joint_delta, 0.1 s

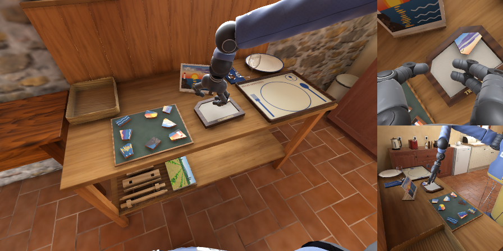R joints 115 33 -125 115 -56 -12 -78, 797 -144 77, 39 4 -92, -38 -90 -20, 48, tips 0 -36 159, 15 34 160, -15 35 160. Torso joints 582. Camera 135 -10 626, 66 -3 -75, -5 -100 0

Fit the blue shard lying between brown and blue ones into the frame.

R509469492549532439389499t500500500i500500500m500500501
